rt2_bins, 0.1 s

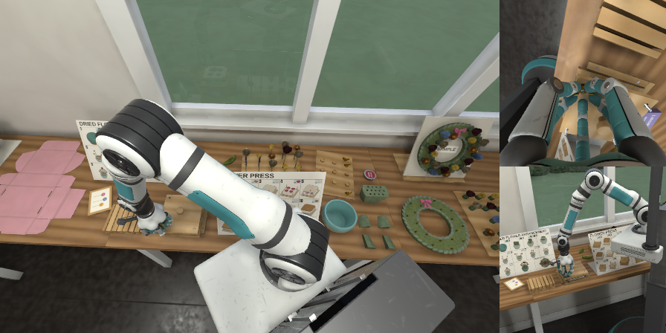R 456 295 81, 0 0 -100, 36 -93 0, 21, tips 0 -18 146, 17 -6 146, 11 15 147, -11 15 147, -16 -6 146. Base. Camera 4 151 942, 49 -30 -82, -52 -86 0

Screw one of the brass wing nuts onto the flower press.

0 127 128 128 129 128 87 222 128 128 128 128 128 128 128 128 128 128 128 128 128 128 128 128 128 128
